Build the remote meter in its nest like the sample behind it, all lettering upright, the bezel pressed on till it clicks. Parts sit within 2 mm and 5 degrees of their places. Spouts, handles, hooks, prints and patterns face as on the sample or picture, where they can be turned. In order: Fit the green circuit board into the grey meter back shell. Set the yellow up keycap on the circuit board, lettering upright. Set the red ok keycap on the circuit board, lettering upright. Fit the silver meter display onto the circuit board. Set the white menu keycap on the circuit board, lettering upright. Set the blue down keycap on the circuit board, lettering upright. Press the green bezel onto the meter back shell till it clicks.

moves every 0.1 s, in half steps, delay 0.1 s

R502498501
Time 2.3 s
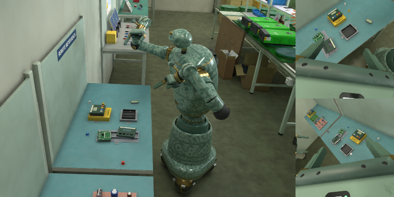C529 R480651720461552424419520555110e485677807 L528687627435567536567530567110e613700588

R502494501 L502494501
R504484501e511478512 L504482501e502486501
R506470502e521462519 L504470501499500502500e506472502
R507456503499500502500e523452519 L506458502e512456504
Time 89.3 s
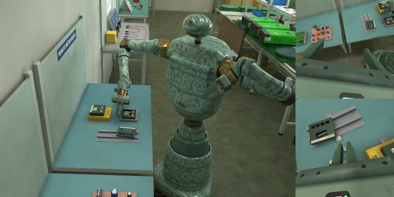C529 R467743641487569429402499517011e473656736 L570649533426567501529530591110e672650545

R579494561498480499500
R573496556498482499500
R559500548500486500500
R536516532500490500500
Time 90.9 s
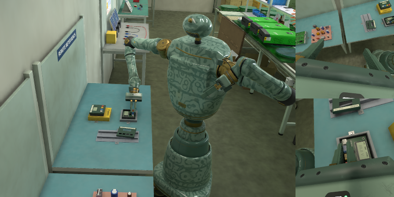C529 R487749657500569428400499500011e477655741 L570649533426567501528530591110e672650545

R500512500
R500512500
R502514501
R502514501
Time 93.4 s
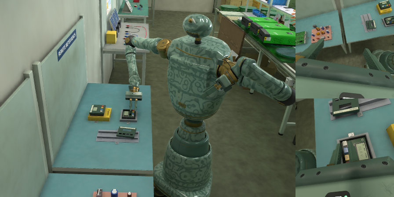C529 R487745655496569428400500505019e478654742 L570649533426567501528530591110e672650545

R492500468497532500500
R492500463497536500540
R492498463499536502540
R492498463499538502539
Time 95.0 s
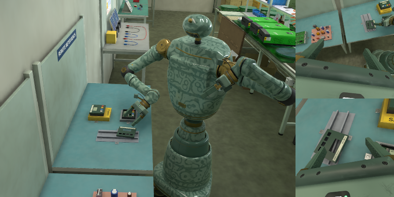C529 R480744622429563469460500592109e477697696 L570649533426567501528530591110e672650545

R498496465499536504500e551554443
R499496466499538504500
R499498466499536504500
R498498468499536504500
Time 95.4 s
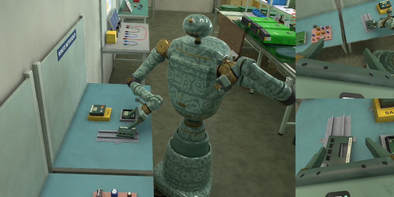C529 R480744614422561490488500599109e490709684 L570649533426567501528530591110e672650545

R499496469499534504500
R501498473500528503500
R501502483500518503500
R499506492499510502500e524508486
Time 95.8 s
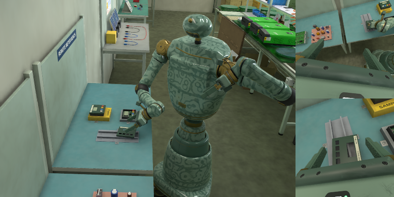C529 R480744609420560508509500600109e502715674 L570649533426567501528530591110e672650545

R498510499
R500514500
R500508500
hold
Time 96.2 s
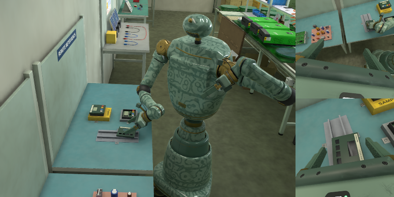C529 R480746608420560509511500599109e504715673 L570649533426567501528530591110e672650545

hold
R500502500
R499506502
R496514502
R494522501
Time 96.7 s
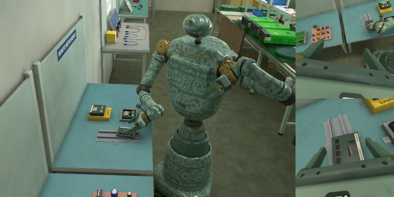C529 R479748608420560508511500599109e503715673 L570649533426567501528530591110e672650545

R493526499
R493526502
R496518502
R497508500500500500500
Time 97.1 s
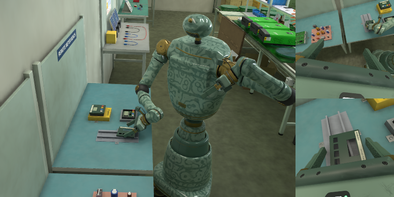C529 R478753609420560509511500599109e501714673 L570649533426567501528530591110e672650545

R499502502
hold
R500500500500500500479
hold
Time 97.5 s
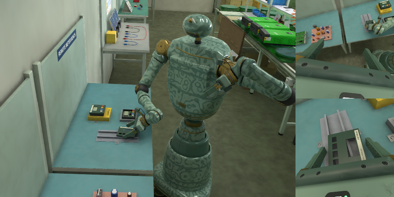C529 R478754609420559509511500599109e501714673 L570649533426567501528530591110e672650545

hold
hold
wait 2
R502490501500500500490
R502478501
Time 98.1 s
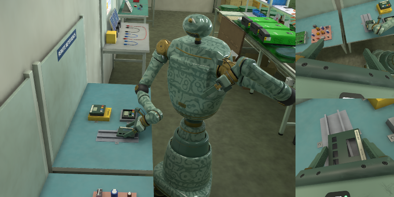C529 R478754609420559509511500599095e501714673 L570649533426567501528530591110e672650545

R500464503500498500500
R501458506500496500500
R500468516500486500500
R500484526500476500500
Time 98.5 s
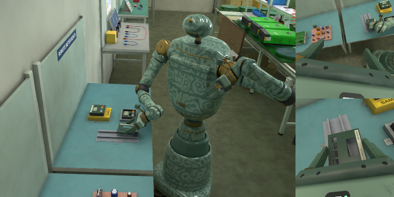C529 R478746609420560506508500600095e500714677 L570649533426567501528530591110e672650545

R499494533500470500500e439472554
R500498538500466500500
R501500540500464500500
R501500540500464500500
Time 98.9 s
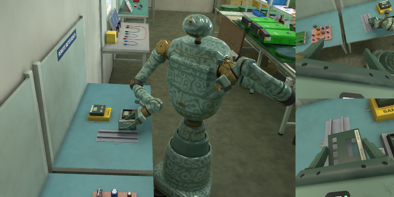C529 R478745617421560486483501599095e486706690 L570649533426567501529530591110e672650545

R501500540500464500500
R501500540501464498500
R501500540501462498500
R500500538500462500500
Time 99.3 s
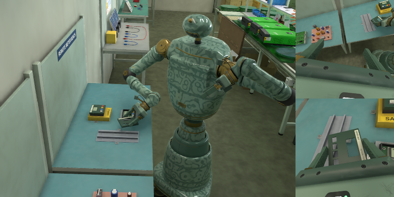C529 R479745625428560465457500590095e475693702 L570649533426567501528530591110e672650545

R500500538500464500500
R501500540500464500500
R501500540500464500500
R500498538500462500500
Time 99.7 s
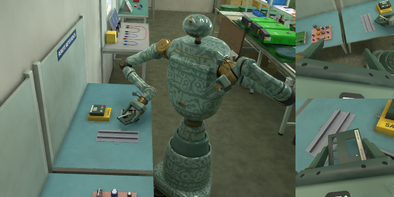C529 R479745634440560446433500574095e470680715 L570649533426567501528530591110e672650545

R501498537500462500500
R503500538500464500500
R503500538500464500500
R500498538500462500500
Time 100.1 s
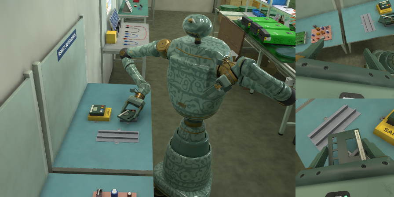C529 R479745643458560432415499552095e471667729 L570649533426567501528530591110e672650545

R501498537498462499500
R503498538500464497500
R503498538500464500500
R504498537500462500500
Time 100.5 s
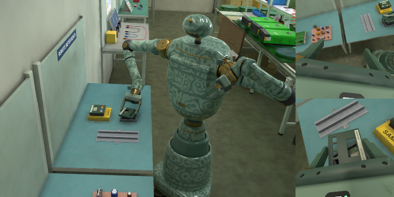C529 R480745651478560423404500527095e476657740 L570649533426567501528530591110e672650545

R505498532498466499500
R503498528500472500500
R502504522500480500500
R500506513500488500500
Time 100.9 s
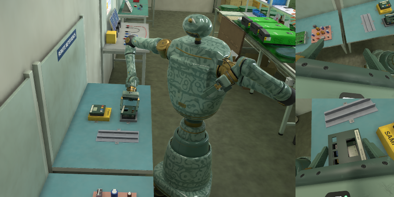C529 R480745658497560420400499504095e480653744 L570649533426567501528530591110e672650545

R502510504500494500500
R503514500
R500512500
R500504500
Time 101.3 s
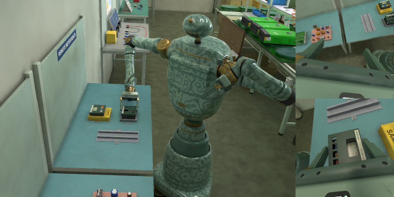C529 R480748659500560420400500500095e479654743 L570649533426567501528530591110e672650545

hold
hold
hold
R500500500500498500500
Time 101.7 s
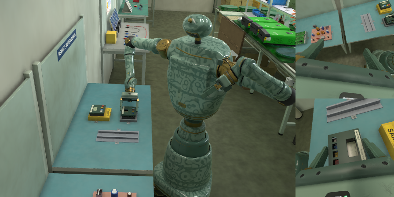C529 R480748659500560420400500500095e478654743 L570649533426567501528530591110e672650545

hold
R501502498
hold
R500506500
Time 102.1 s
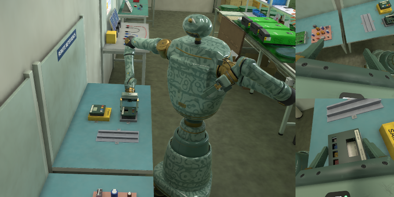C529 R480748659500560420400500499095e478655742 L570649533426567501528530591110e672650545

R500510500
R502512501
R502512501
R502510501
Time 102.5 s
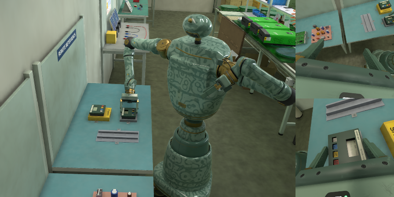C529 R480751659500560420400500499095e477656741 L570649533426567501528530591110e672650545

R499506502
hold
R500506500
hold
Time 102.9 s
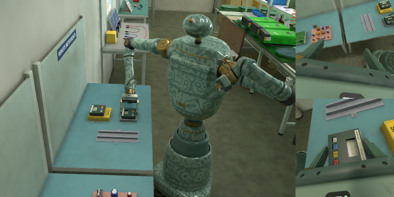C529 R480751659500560420400499499095e477657741 L570649533426567501528530591110e672650545

hold
R502502501
R502496501
R500490500
R500484500
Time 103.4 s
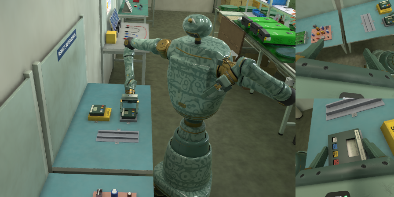C529 R480750659500560420400500499095e478656741 L570649533426567501528530591110e672650545

hold
R500498500
R500504500
R500504500
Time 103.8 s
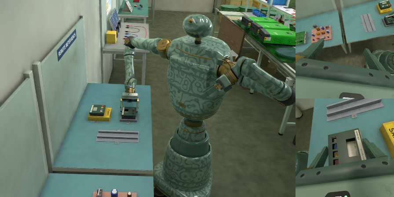C529 R480749659500560420400500499095e478655742 L570649533426567501528530591110e672650545

R500502500
hold
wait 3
R499502502499500502500
hold
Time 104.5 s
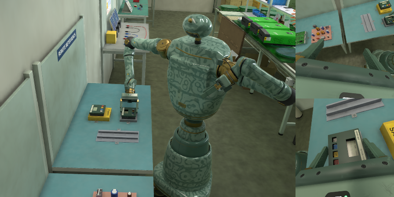C529 R480750659500560420400499499095e478656741 L570649533426567501528530591110e672650545

R502506501
R502508501
R500508500
R500506500
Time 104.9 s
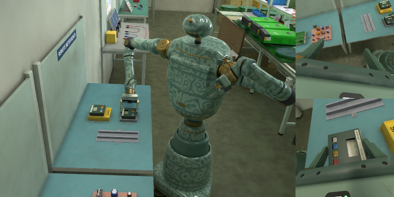C529 R480751659500560420400499499095e477656741 L570649533426567501528530591110e672650545

hold
hold
R499502502
R499496502
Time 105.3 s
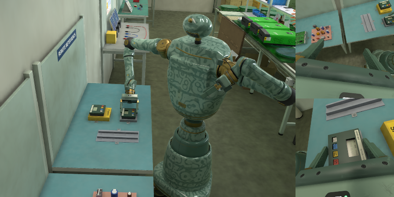C529 R480751659500560420400499499095e477656741 L570649533426567501528530591110e672650545

R499490502
R500486500
hold
hold
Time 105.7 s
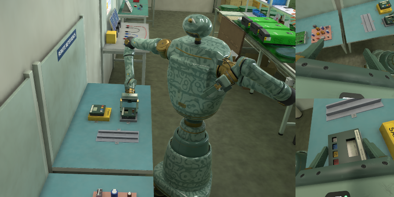C529 R480749659500560420400499499095e478655742 L570649533426567501528530591110e672650545

R500502500
R500504500
hold
hold
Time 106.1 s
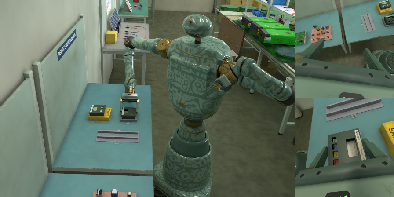C529 R480750659500560420400499499095e478656742 L570649533426567501528530591110e672650545

hold
R502500501
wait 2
R500502500501502498500
R500506500
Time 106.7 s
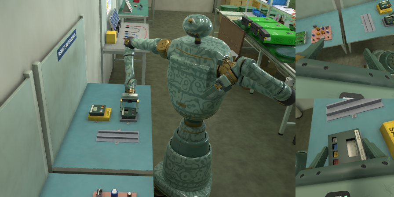C529 R480750659500560420400499500095e478656742 L570649533426567501528530591110e672650545

R500510500500500500500
R502508501
R502506501
hold
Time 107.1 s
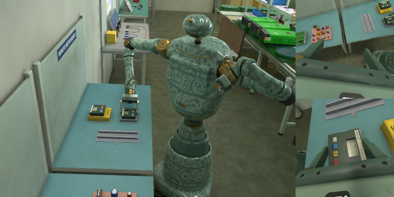C529 R480752659500560420400499500095e477657741 L570649533426567501528530591110e672650545

hold
hold
R500502500
R500506500
R500512500
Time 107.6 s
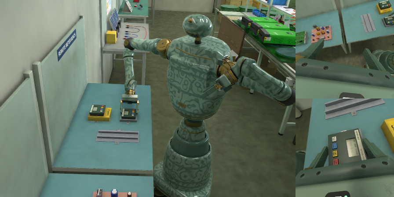C529 R480752659500560420400499500095e477657740 L570649533426567501528530591110e672650545

R500518500
R500526500
R500532500
R500534500
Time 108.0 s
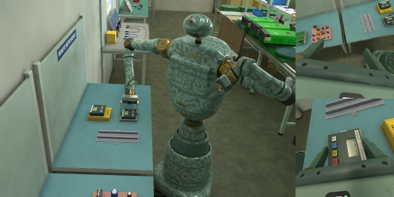C529 R480752659500558419400499500095e476658740 L571649534426567501528530591110e672650545

R500538500
hold
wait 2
R500530500
R500520500
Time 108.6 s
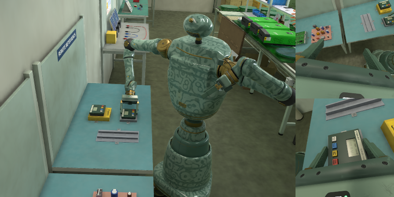C529 R480752659500557418400499500095e476658739 L571649534426567501528530591110e672650545

R500512500
R500504500
R500502500
R500502500504500498510
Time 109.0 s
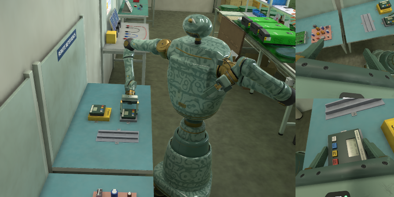C529 R480752659500559419400499499095e477658740 L570649533426567501528530591110e672650545

R500502500503500500509
hold
hold
hold
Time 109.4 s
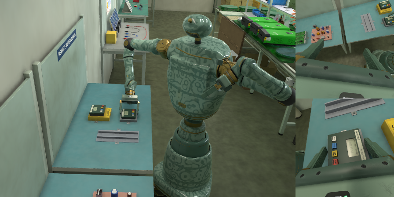C529 R480753659500560420400499499104e477658740 L570649533426567501528530591110e672650545

hold
R500492500
R500484500
R500474500
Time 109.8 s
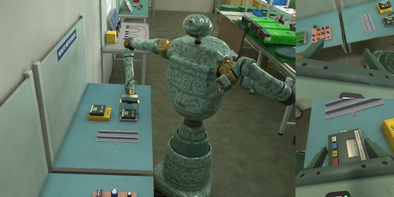C529 R480751659500560420400499500104e477656741 L570649533426567501528530591110e672650545

R500466500
R502456501
R502446501
R500436500
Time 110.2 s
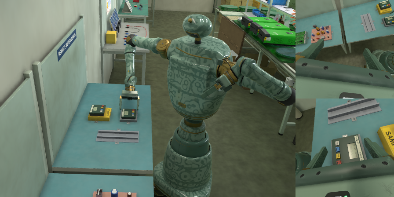C529 R480741660500561420400499500104e481650746 L570649533426567501528530591110e672650545

R501434498500500500507
R501450498
R500472500
R500488500
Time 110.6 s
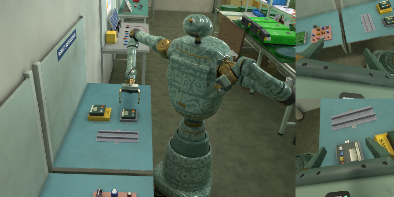C529 R480731659499561421400499500110e486643750 L570649533426567501528530591110e672650545

hold
hold
hold
hold
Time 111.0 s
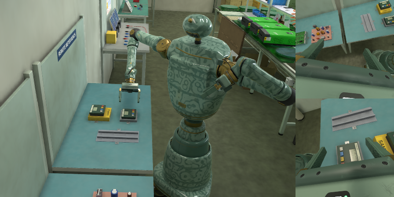C529 R480730659500561420400499500110e486643750 L570649533426567501528530591110e672650545

hold
hold
hold
hold
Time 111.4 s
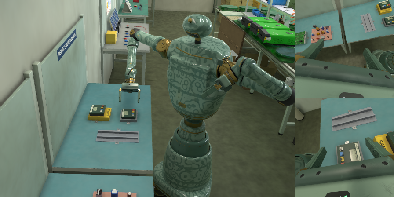C529 R480730659500561420400499500110e486643750 L570649533426567501528530591110e672650545

hold
hold
hold
hold
hold
hold
hold
hold
R500500500
done
